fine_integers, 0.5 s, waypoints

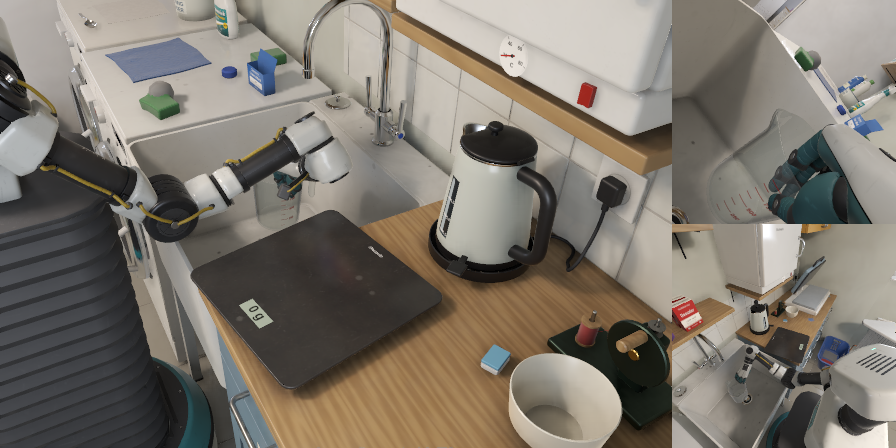R 537 -51 821, 12 34 -93, -31 91 29, 0, tips 15 39 124, 21 54 126, 4 52 124, -12 52 121, -26 58 109. Camera 93 -1108 1605, 37 70 -61, 88 -47 0
53749,-5120,82089,-4272,29033,4824,0,1495,3902,12391,2136,5404,12609,419,5151,12425,-1225,5179,12133,-2623,5846,10903

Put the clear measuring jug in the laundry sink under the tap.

56994,-5931,73444,-528,28965,4320,0,1652,6822,10982,1959,3429,11603,437,4801,12187,-1182,4673,11877,-2698,5736,10873
